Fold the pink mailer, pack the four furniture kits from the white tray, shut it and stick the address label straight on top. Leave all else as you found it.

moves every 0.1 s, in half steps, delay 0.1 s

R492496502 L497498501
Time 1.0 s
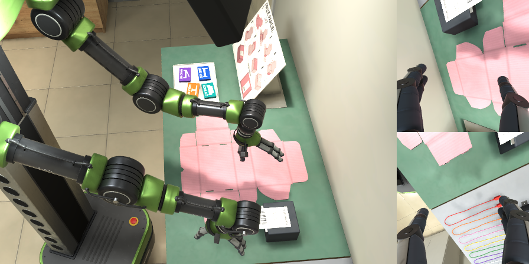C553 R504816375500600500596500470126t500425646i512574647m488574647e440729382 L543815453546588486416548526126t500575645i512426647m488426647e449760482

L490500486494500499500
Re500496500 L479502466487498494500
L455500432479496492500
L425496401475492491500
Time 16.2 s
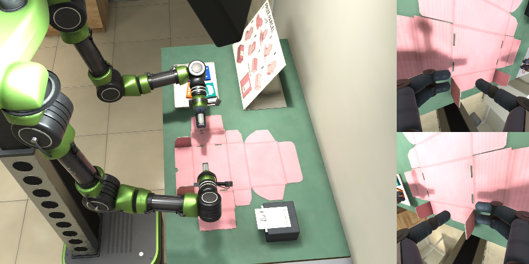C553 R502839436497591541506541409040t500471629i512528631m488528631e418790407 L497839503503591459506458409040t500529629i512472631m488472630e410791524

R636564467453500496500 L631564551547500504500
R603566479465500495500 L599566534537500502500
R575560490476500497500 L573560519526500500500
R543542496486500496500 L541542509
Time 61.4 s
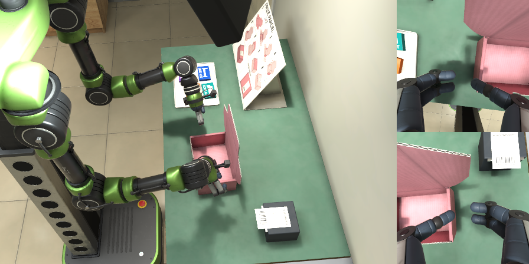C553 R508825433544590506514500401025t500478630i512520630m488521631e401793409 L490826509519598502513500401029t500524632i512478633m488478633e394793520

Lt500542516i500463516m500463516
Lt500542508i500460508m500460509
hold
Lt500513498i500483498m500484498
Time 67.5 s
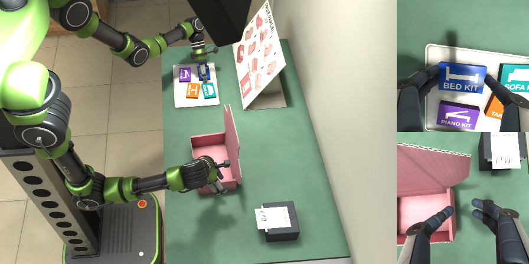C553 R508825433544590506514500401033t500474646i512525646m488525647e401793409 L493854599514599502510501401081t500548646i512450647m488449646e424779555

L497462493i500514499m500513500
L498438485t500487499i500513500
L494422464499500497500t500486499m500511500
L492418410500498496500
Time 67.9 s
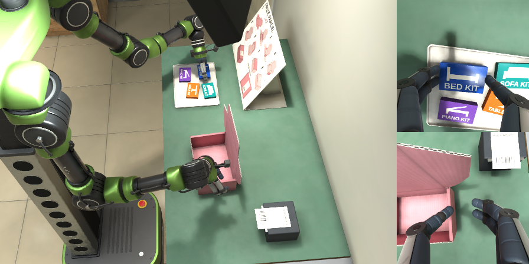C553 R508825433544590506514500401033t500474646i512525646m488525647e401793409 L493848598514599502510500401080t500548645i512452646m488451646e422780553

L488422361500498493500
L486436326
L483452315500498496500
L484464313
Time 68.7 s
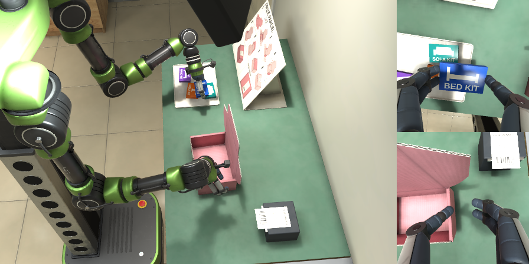C553 R508825433544590506514500401033t500474646i512525646m488525647e401793409 L490832547517598503512501401080t500548645i512451647m488451646e400792525

L494490310498498496500
L500494311
L506496313
L515498314
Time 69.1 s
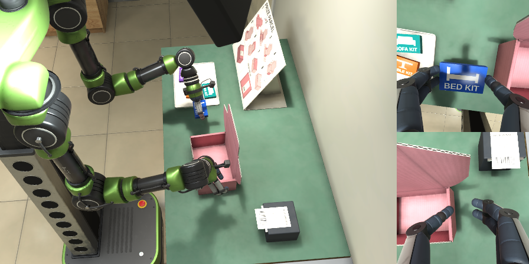C553 R507825433544590506514500401033t500474646i512525646m488525647e401793409 L489830518519598504513501401080t500548645i512451647m488451646e393793520

L522500313497500501500
L532510313498500503500
L541522318497500508500
L535550350497500508500
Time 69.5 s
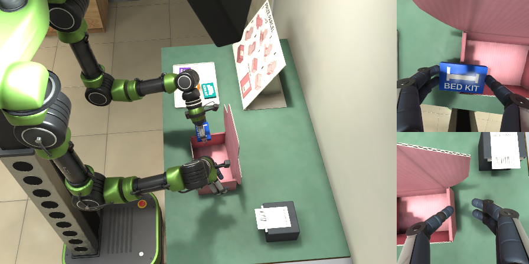C553 R508825433544590506514500401033t500474646i512525646m488525647e401793409 L494832485517599503514501401080t500548645i512451647m488451646e399793517

L527578389496500507500
L512602435
R497498501 L505608465
L501590487
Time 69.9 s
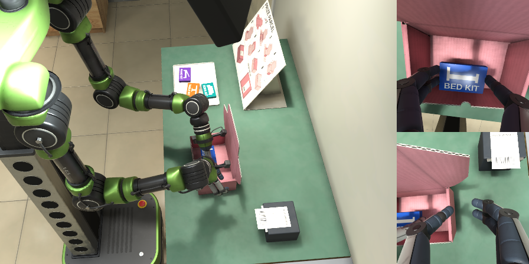C553 R508825433544590506514500401033t500474646i512525646m488525647e401793409 L497845470513599502514500401080t500548645i512452647m488451646e405792514

L499566497
L500536500
hold
hold
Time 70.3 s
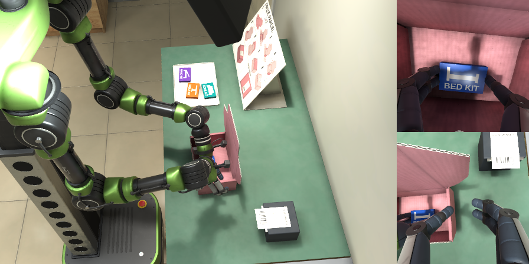C553 R508825433544590506514500401033t500474646i512525646m488525647e401793409 L497854469513599502513500401080t500548645i512451647m488451646e406791514

hold
Lt500490500i500509500m500508500
Lt500497500i500503500m500503500
Lt500501500i500499500m500499500
Lt500502500i500498500m500498500
Lt500503500i500497500m500497500
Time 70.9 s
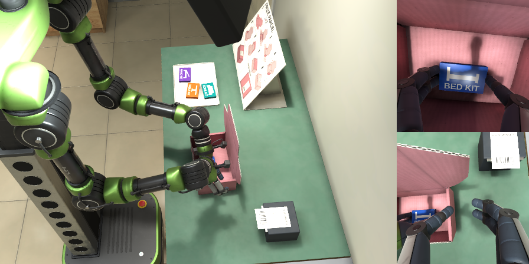C553 R508825433544590506514500401033t500474646i512525646m488525647e401793409 L497854469514599502513500401083t500550645i512450647m488450646e406791514

Lt500503500i500496500m500496500
Lt500506500i500495500m500494500
Lt500504500i500497500m500493500
hold
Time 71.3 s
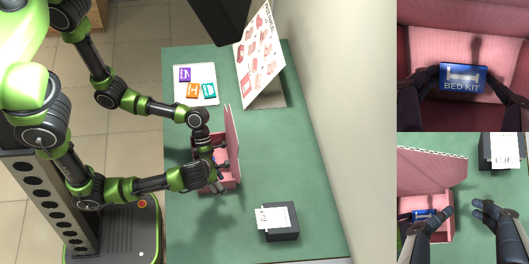C553 R508825433544590506514500401033t500474646i512525646m488525647e401793409 L497854469514599502514500401092t500555645i512446647m488446646e406791514

hold
Lm500497501
L499496502m500498501
L499484502
L499446502
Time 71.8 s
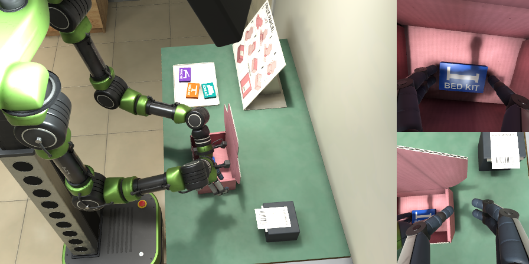C553 R508825433544590506514500401033t500474646i512525646m488525647e401793409 L497853469514599502514500401096t500556645i512445647m488441647e406791514

L499404502m500503500
L497380505
L493380519501500498500
L481410568501500494500m500502500
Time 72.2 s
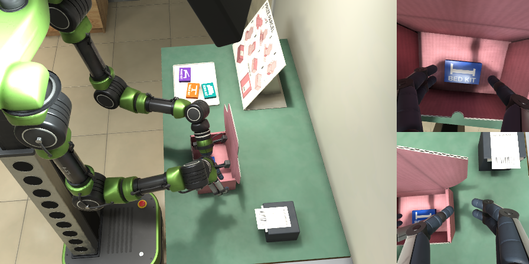C553 R508825433544590506514500401033t500474646i512525646m488525647e401793409 L497840470514599501513499401095t500556645i512445647m488444647e405792514

L467444621502500489500
L457474659
L457488674
L464496675501498498500
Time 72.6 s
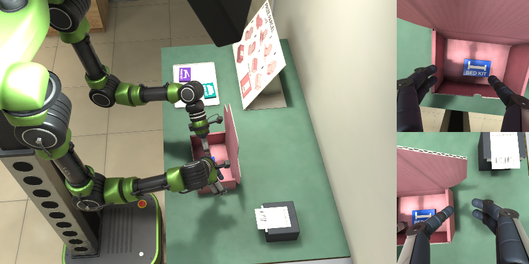C553 R508825433544590506514500401033t500474646i512525646m488525647e401793409 L493831488518598502513499401094t500556645i512445647m488445647e395793519

L473500676
L487502676
L501506675502498501500
L515512677
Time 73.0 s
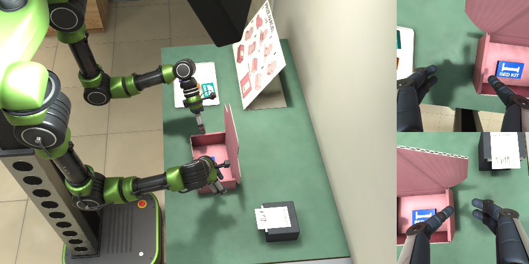C553 R508825433544590506514500401033t500474646i512525646m488525647e401793409 L490830516519598502514499401094t500556645i512445647m488445647e393793520

L521518678502498504500
L525524678
L528530673502498504500
L528540659501498503500
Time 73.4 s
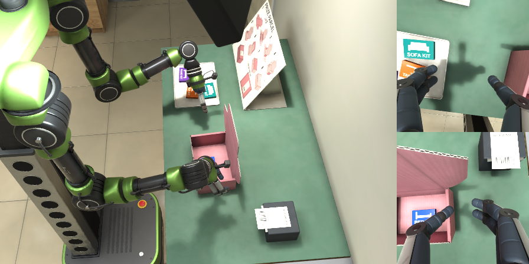C553 R508825433544590506514500401033t500474646i512525646m488525647e401793409 L493833544518598502515499401094t500556645i512445647m488445647e404792527

L525546641501498506500
L519546613501498506500
L515540585501498506500
L509526550
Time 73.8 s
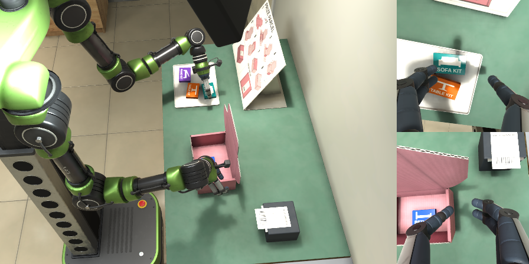C553 R508825433544590506514500401033t500474646i512525646m488525647e401793409 L497841566515599502516499401094t500556645i512445647m488445647e414788536

hold
L500504507
hold
hold
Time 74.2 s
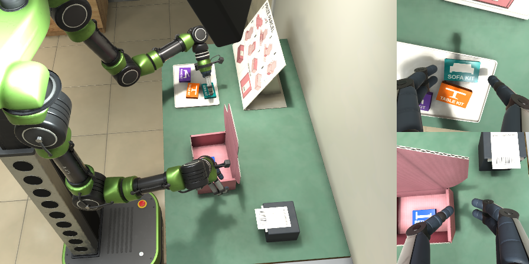C553 R508825433544590506514500401033t500474646i512525646m488525647e401793409 L498843571514599502516500401094t500556645i512445647m488445647e416787538

L498498499
L498508499
L499524502
L499540502
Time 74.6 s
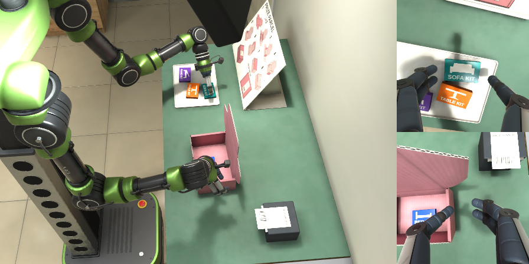C553 R508825433544590506514500401033t500474646i512525646m488525647e401793409 L498845571514599502516500401094t500556645i512445647m488445647e416787538

L498548499
L498546499
L498536499500502500500
L498524499
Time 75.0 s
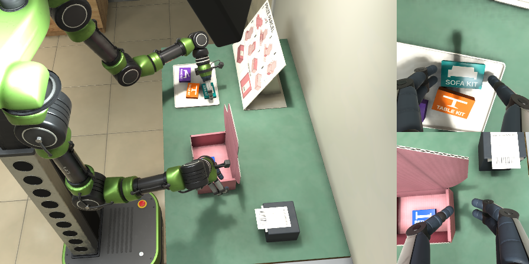C553 R508825433544590506514500401033t500474646i512525646m488525647e401793409 L498852571514599502516500401094t500556645i512445647m488445647e417787539

hold
hold
hold
hold
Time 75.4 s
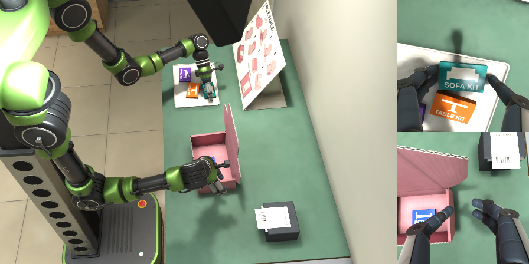C553 R508825433544590506514500401033t500474646i512525646m488525647e401793409 L498854571514599503516500401094t500556645i512445647m488445647e417787539

Lt500491500i500508500m500508500
Lt500497500i500501500m500501500
Lt500493500i500505500m500505500
Lt500488500i500509500m500511500
Lt500485500i500512500m500514500
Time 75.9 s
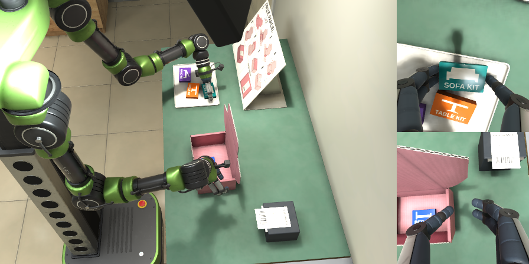C553 R508825433544590506514500401033t500474646i512525646m488525647e401793409 L498854571514599503516501401085t500550645i512449647m488447646e417787539

Li500512500
L498490499t500486499i500515499m500513500
L498472499
L496448491i500515500
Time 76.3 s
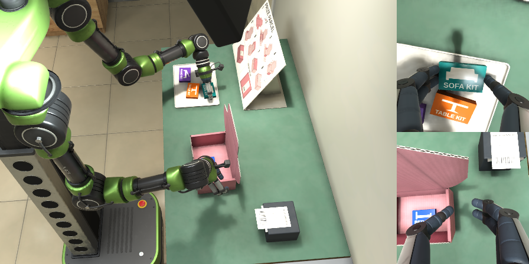C553 R508825433544590506514500401033t500474646i512525646m488525647e401793409 L498853571514599502516500401080t500547645i512451646m488450646e417787539

L493422477499500497500i500514500
L488412440500500496500
L477412394501502494500
L471424354501502494500
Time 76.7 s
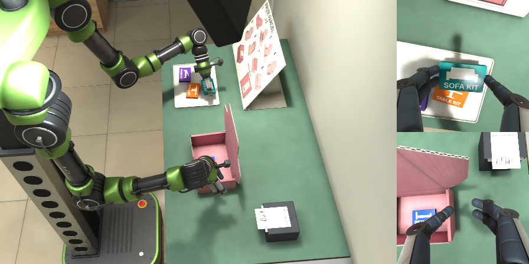C553 R508825433544590506514500401033t500474646i512525646m488525647e401793409 L497840564516599503516500401080t500547645i512451646m488450646e412789534

L465440330
L466454321499502497500
L467468315499502497500
L473478313
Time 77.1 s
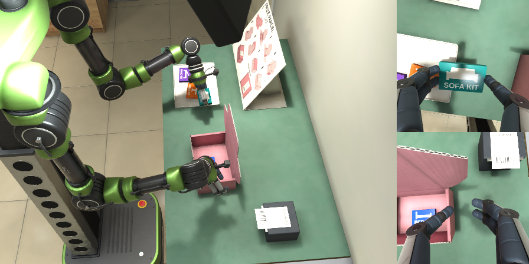C553 R508825433544590506514500401033t500474646i512525646m488525647e401793409 L492832536518598504515501401080t500547645i512451646m488450646e400792523

L480488313498502496500
L492492316
L507498316498504499500
L522502313497504501500
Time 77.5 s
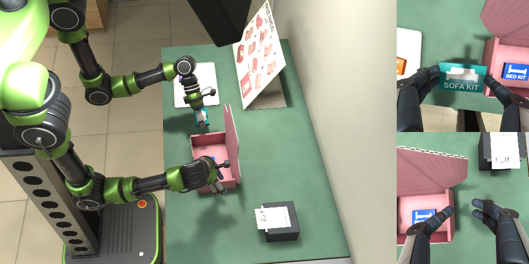C553 R508825433544590506514500401033t500474646i512525646m488525647e401793409 L490830507519598504514501401080t500547645i512451646m488450646e393793520

L534508309497502505500
L536526325496502507500
L533550353497500508500
L523576394
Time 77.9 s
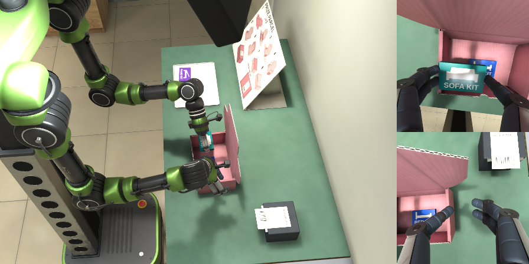C553 R508825433544590506514500401033t500474646i512525646m488525647e401793409 L496835476515599503513501401080t500547645i512451646m488450646e402792516

L514594436498500503500
L506592468
L500576488
L499550497
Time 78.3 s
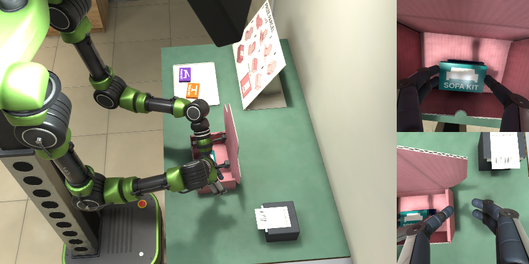C553 R508825433544590506514500401033t500474646i512525646m488525647e401793409 L497848470513599502512500401080t500547645i512451646m488450646e405792514

hold
hold
hold
hold
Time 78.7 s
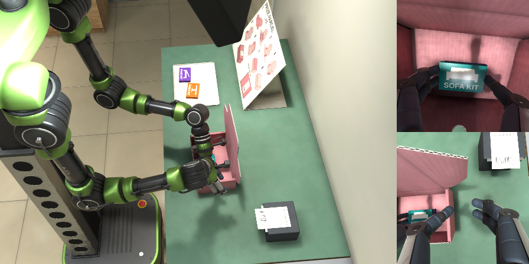C553 R508825433544590506514500401033t500474646i512525646m488525647e401793409 L497851470514599502512500401080t500548645i512451646m488451646e405792514

hold
hold
L499500502
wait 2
Lt500493500i500507500m500506500
Lt500499500i500500501m500500501
L499498502t500501500i500498500m500498500
Lt500502500i500497500m500497500
Lt500503500i500497500m500497500
Lt500506500i500495500m500495500
Li500498500m500498500
hold
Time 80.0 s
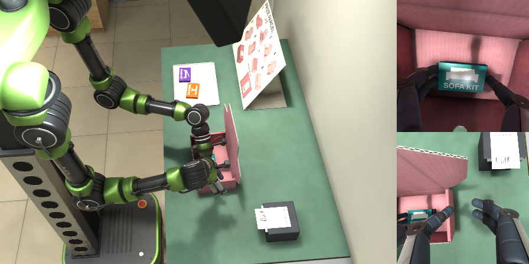C553 R508825433544590506514500401033t500474646i512525646m488525647e401793409 L497851470514599502512500401091t500554645i512445647m488445646e405792514

L497496501
L497492501
L497468501
L499430502
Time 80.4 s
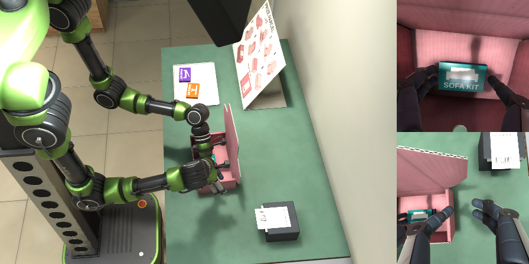C553 R508825433544590506514500401033t500474646i512525646m488525647e401793409 L497850471514599502512500401093t500556645i512445647m488445646e405792514

L497400508
L495392516501500498500
L486410553500500496500
L473440603501498491500
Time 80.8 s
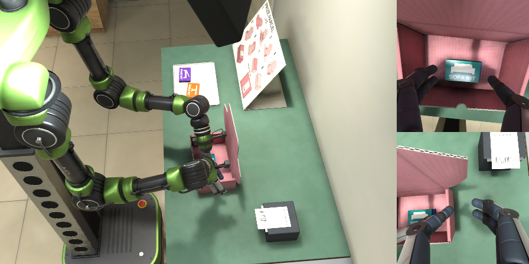C553 R508825433544590506514500401033t500474646i512525646m488525647e401793409 L497836472514599502512500401093t500556645i512445647m488445646e404792515

L464468648501486491500
L463488668501468494500
L468496671502450497500
L474500670503440499500
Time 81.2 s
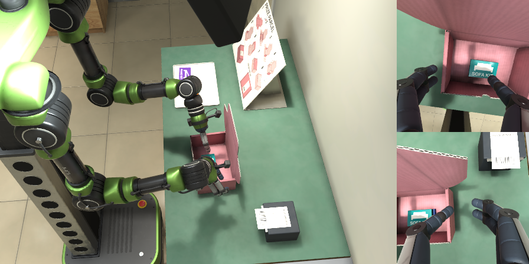C553 R508825433544590506514500401033t500474646i512525646m488525647e401793409 L493830494518598503522499402093t500556645i512445647m488445646e393793519

L475502668502432501500
L475504668502426501500
L471508671502422501500
L468514671502418501500
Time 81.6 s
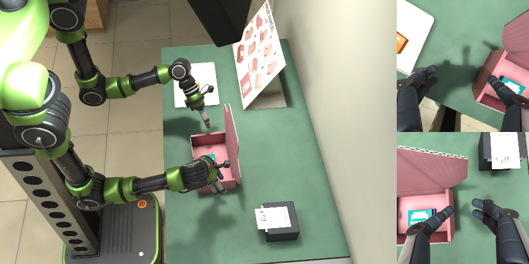C553 R508825433544590506514500401033t500474646i512525646m488525647e401793409 L489831521516598509555499417093t500556645i512445647m488445646e386793519

L467522670502418501500
L467528666501416503500
L469538655499420502500
L473544641496424502500
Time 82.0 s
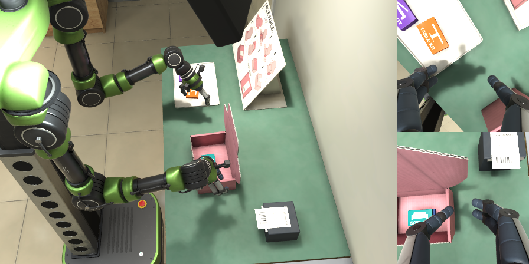C553 R508825433544590506514500401033t500474646i512525646m488525647e401793409 L484834548509599514586500449093t500556645i512445647m488445646e385793518

L479548617496432502500
L483546591496444502500
L490536562499462502500
L493522533500478500500
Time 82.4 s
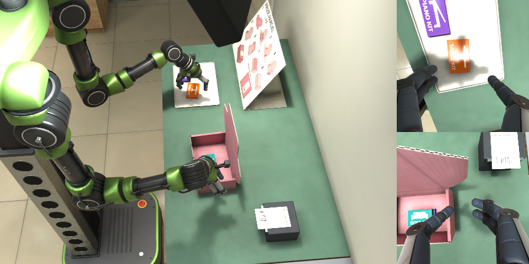C553 R508825433544590506514500401033t500474646i512525646m488525647e401793409 L481841566502599513598500483093t500556645i512445647m488445646e388793519

hold
hold
hold
hold
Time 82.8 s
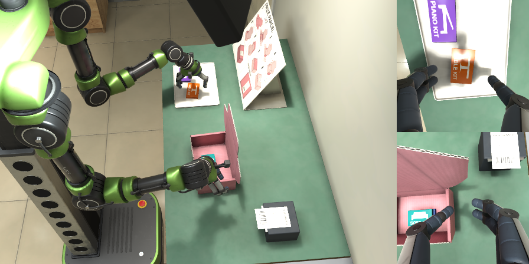C553 R508825433544590506514500401033t500474646i512525646m488525647e401793409 L480843569502599514599500489093t500556645i512445647m488445646e388793519

hold
L497508501t500495500i500504500m500505500
L498516503t500487500i500512500m500513500
L497524505t500487500i500512500m500513500
L497528505t500499500i500501500m500501500
